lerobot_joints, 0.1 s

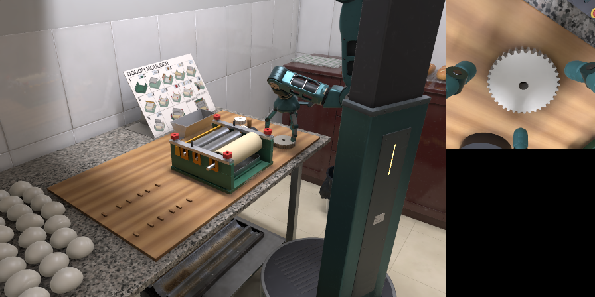R joints -36 -17 121 -41 -109 -90, 269 51 63, 0 0 -100, -40 92 0, 104, tips 0 -60 152, 52 30 153, -52 30 152. Torso joints 715. Base. Camera -788 871 644, 80 -41 -44, -46 -89 -1
{"j1.pos": -35.6, "j2.pos": -16.6, "j3.pos": 120.9, "j4.pos": -41.5, "j5.pos": -108.8, "j6.pos": -90.2, "grip.pos": 70, "thumb_x.pos": 0.0, "thumb_y.pos": -60.4, "thumb_z.pos": 152.2, "index_x.pos": 52.2, "index_y.pos": 30.2, "index_z.pos": 152.7, "middle_x.pos": -52.3, "middle_y.pos": 30.2, "middle_z.pos": 152.4, "t1.pos": 715.3, "forward.pos": 0.0, "left.pos": 0.0, "turn_left.pos": 0.0}

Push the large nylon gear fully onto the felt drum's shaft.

{"j1.pos": -36.2, "j2.pos": -16.6, "j3.pos": 118.7, "j4.pos": -40.9, "j5.pos": -107.5, "j6.pos": -88.2, "grip.pos": 71, "thumb_x.pos": 0.0, "thumb_y.pos": -60.6, "thumb_z.pos": 152.2, "index_x.pos": 51.9, "index_y.pos": 30.3, "index_z.pos": 152.4, "middle_x.pos": -52.7, "middle_y.pos": 30.2, "middle_z.pos": 152.4, "t1.pos": 715.2, "forward.pos": 0.0, "left.pos": 0.0, "turn_left.pos": 0.0}
